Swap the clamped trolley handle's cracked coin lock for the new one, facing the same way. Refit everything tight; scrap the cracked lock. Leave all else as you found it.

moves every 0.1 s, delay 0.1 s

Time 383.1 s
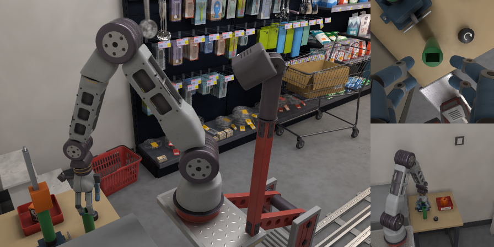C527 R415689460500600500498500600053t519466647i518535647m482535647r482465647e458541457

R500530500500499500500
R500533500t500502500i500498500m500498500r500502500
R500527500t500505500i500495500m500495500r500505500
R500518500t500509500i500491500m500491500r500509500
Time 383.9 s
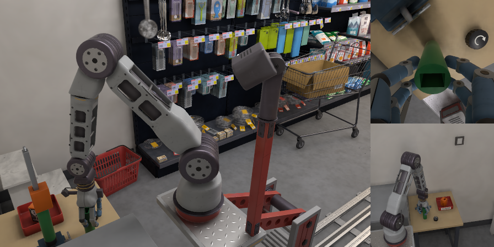C527 R415705460500600500497500600034t519476647i518526648m482522647r482478647e443552458

Rt500524488i500464482m500471484r500529484
Rt500533481i500452470m500463475r500537475
R500499500m500474482r500527482
R500492500t499537481i500451470m500474483r500527483
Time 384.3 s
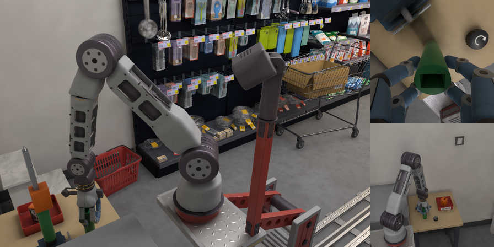C527 R415705460500600500497500600031t519477646i518524647m482505639r482495639e443552458

R500483500m500474484
R501472500
R501462501500498500500
R502452502500496500500
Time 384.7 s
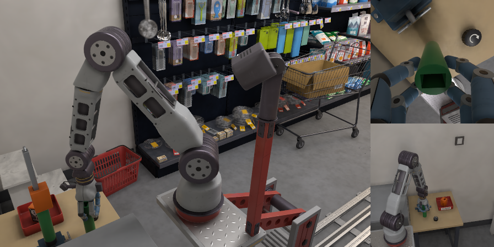C527 R415696460500600500497500600031t518478646i518524647m482505640r482496640e450547458

R504446502500495500500
R505443503500494500500
R504442503500493499500
R503441503500492499500
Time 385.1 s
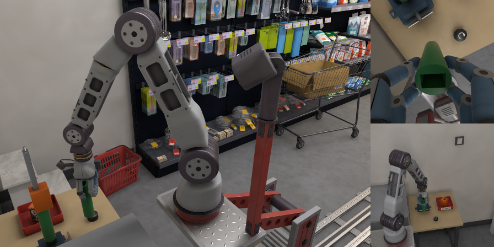C527 R417672461499600500488500599031t518478646i518524647m482505640r482496640e471535456

R503441502500492500500
R501441501500492500500
R498441500500493499500
R495442498500493499500
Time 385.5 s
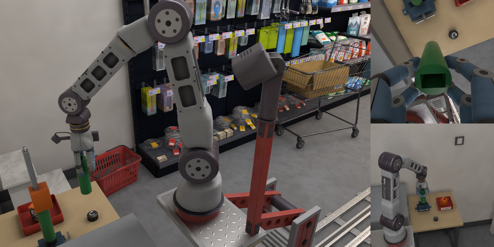C527 R417646462499600500476500597031t518478646i518524647m482505640r482495640e493528455

R492442495500492500500
R488443493500492500500
R484444491500493499500
R480446489500493499500
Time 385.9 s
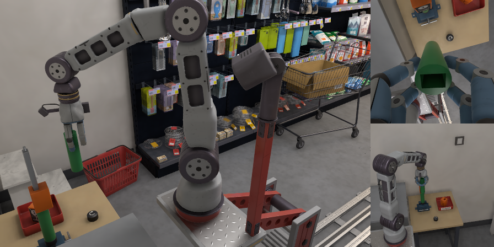C527 R413620460499600500465500594031t518478646i518524647m482505640r482495640e503526454

R476449486500492500500
R471452483500492500500t501536482i499451470m500473482
R467456481500493500500i499451470
R466463481499493500500i499451470
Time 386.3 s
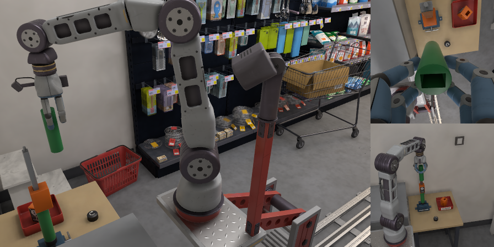C527 R402598453500600500455500589031t518478646i518524647m482505640r482495640e499527453

R468471481499493500500i499451470
R472482483500493500500i499451470
R477490486500494500500i499451470
R485499491i499451470
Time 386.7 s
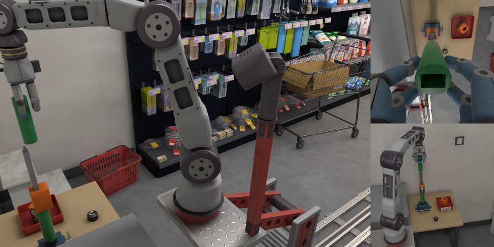C527 R389587445500600500445500584031t519478646i518524647m482505640r482495640e485530451

R492505496500499500500i499451470
R497504499i499451470
Ri499451470
Ri499451470
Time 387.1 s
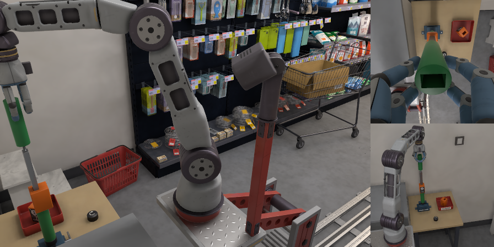C527 R386588443500600500444500583031t519478646i518524647m482505640r482495640e480531450

R500500500i499451470
R500501500i499450469
R500506500500500501500i499450469
R500510500i499451469
R500512500i499451469
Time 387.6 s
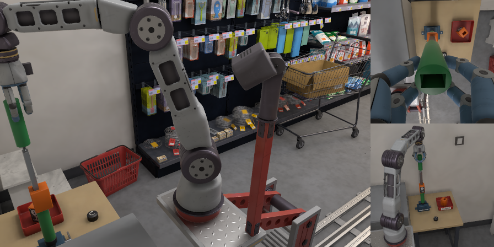C527 R386589443500600500444500583031t519478646i518524647m482505640r482495640e481531450

R500514500i499451469
R500512500i499451469
R500510500i499451469
R500506500i499451469
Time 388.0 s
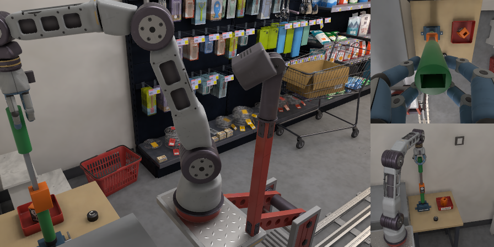C527 R386594443500600500444500583031t519478646i518524647m482505640r482495640e481531451

Ri499451469
Ri499451469
Ri499451469
R500502500i499451469
R500513500i499450469
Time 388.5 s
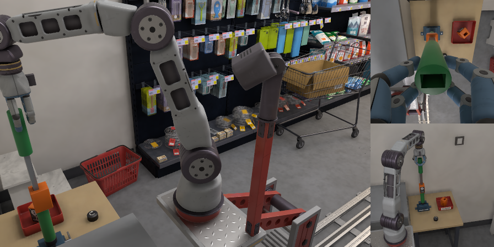C527 R386596443499600500444500583031t519478646i518524647m482505640r482495640e481531451

R500527500i499450469
R499539500i499450469
R500546500i499451469
R500546500i499450469
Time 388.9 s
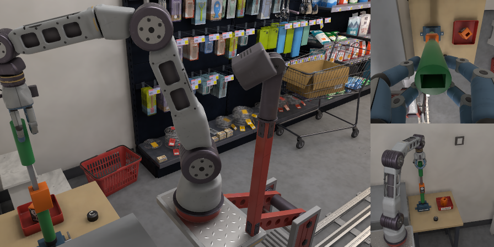C527 R386607443499600500444500583031t519478646i518524647m482505640r482495640e480531450

R500542500i499450469
R500533500i499450469
R500524500t500528488i499460480m500479488r500521488
R500515500t500510497i499485496m500492497r500508497
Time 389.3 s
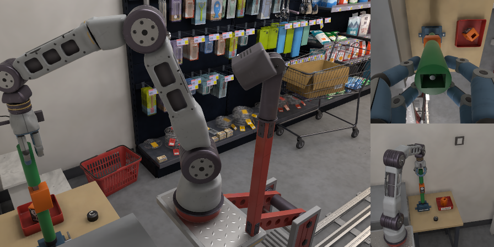C527 R386625443500600500444500583031t519478646i518524647m482505640r482495640e476533450

R500509500t500499500i500500501m500499500r500501500
Ri500501500m500500499r500500499
Rm500500499r500500499
Rt500500499i500500499m500500499r500500499
